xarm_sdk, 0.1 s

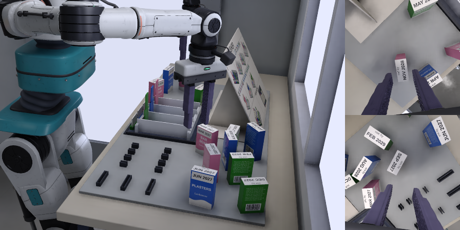R 515 -239 160, -1 0 -100, -76 -65 0, 42. L 421 347 148, -1 0 -100, -64 -77 0, 42. Base. Camera 584 -1228 632, -12 90 -42, 99 15 5
right.set_servo_cartesian([515.5, -239.2, 160.2, 179.8, 0.6, -49.4])
right.set_gripper_position(281)
left.set_servo_cartesian([421.5, 347.3, 148.3, 179.9, 0.4, -40.0])
left.set_gripper_position(279)
base.move(0.0, 0.0, 0.0)

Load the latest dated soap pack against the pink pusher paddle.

right.set_servo_cartesian([551.5, -258.1, 160.2, 180.2, 0.0, -64.9])
left.set_servo_cartesian([421.3, 347.1, 148.7, 180.1, 0.3, -40.1])
base.move(-0.1, 0.0, 0.0)
